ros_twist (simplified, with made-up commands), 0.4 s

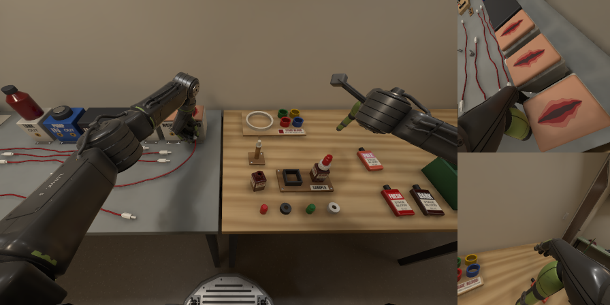R 534 -367 227, 46 -9 -88, 56 -74 37, 96, tips 15 -12 123, 21 106 124, 4 106 125, -13 107 122, -28 104 102. L 632 138 47, 5 -44 -90, 10 -89 44, 7, tips 10 -35 124, 21 -57 127, 10 -58 127, -14 -52 123, -28 -49 109. Base. Head 0 50. Camera 92 0 575, 65 0 -76, 0 -100 0

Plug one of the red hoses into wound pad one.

right_twist: {linear: {x: 0.009, y: 0.000, z: -0.005}, angular: {x: 0.00, y: 0.01, z: 0.00}}
right_gripper: {position: 0.096}
right_thumb: {thumb_x: 0.000, thumb_y: 0.000, thumb_z: 0.000}
right_index: {index_x: 0.000, index_y: 0.000, index_z: 0.000}
right_middle: {middle_x: 0.000, middle_y: 0.000, middle_z: 0.000}
right_ring: {ring_x: 0.000, ring_y: 0.000, ring_z: 0.000}
right_little: {little_x: 0.000, little_y: 0.000, little_z: 0.000}
left_twist: {linear: {x: -0.036, y: 0.005, z: -0.009}, angular: {x: 0.02, y: -0.07, z: -0.18}}
left_gripper: {position: 0.000}
left_thumb: {thumb_x: 0.000, thumb_y: 0.000, thumb_z: 0.000}
left_index: {index_x: 0.000, index_y: 0.000, index_z: 0.000}
left_middle: {middle_x: 0.000, middle_y: 0.000, middle_z: 0.000}
left_ring: {ring_x: 0.000, ring_y: 0.000, ring_z: 0.000}
left_little: {little_x: 0.000, little_y: 0.000, little_z: 0.000}
cmd_vel: {linear: {x: 0.003, y: 0.000}, angular: {z: -0.004}}
head: {pan: 0.00, tilt: 0.00}
